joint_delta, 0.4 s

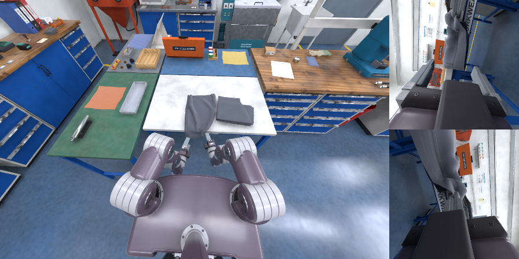R joints -13 90 59 27 -2 -84 -89, 536 -68 816, 96 27 -3, 3 0 100, 3. L joints -17 89 72 22 3 -91 -90, 467 77 803, 97 -25 -4, -4 0 -100, 92. Torso joints 820. Base. Camera 13 3 1683, 55 3 -84, 5 -100 0

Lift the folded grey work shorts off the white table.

R499506496496501497499514 B500500500
